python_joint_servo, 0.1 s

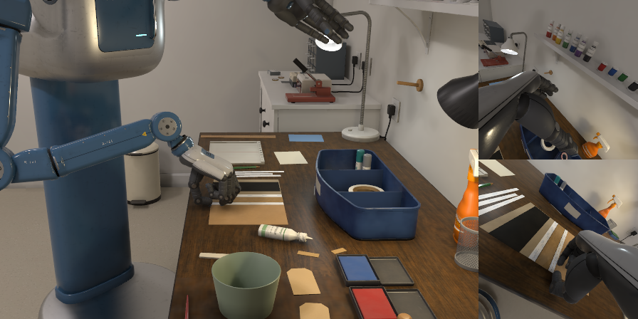R joints 5 20 -60 119 1 -67 22, 402 105 1, 2 2 -100, 72 70 3, 5, tips 24 48 155, 25 87 158, 9 62 105, -14 57 94, -30 55 85. L joints 129 48 -133 143 61 -112 -149, 598 370 489, 79 17 -59, 26 -96 6, 136, tips 21 15 175, 30 -148 177, 6 -149 178, -18 -150 173, -40 -147 146. Torso joints 466. Camera 1355 -804 595, -65 69 -33, 73 69 0
right.servo_j([0.089, 0.350, -1.049, 2.075, 0.015, -1.174, 0.377])
right.gripper.move(0.005)
right.move_thumb(0.024, 0.048, 0.155)
right.move_index(0.025, 0.087, 0.158)
right.move_middle(0.009, 0.062, 0.105)
right.move_ring(-0.014, 0.057, 0.094)
right.move_little(-0.030, 0.055, 0.085)
left.servo_j([2.252, 0.838, -2.313, 2.497, 1.056, -1.949, -2.597])
left.gripper.move(0.136)
left.move_thumb(0.021, 0.015, 0.175)
left.move_index(0.030, -0.148, 0.177)
left.move_middle(0.006, -0.149, 0.178)
left.move_ring(-0.018, -0.150, 0.173)
left.move_little(-0.040, -0.147, 0.146)
torso.move(0.466)

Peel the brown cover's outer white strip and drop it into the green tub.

right.servo_j([0.084, 0.349, -1.052, 2.068, 0.008, -1.166, 0.379])
right.move_thumb(0.025, 0.047, 0.154)
right.move_index(0.025, 0.086, 0.157)
right.move_ring(-0.015, 0.058, 0.094)
right.move_little(-0.030, 0.056, 0.085)
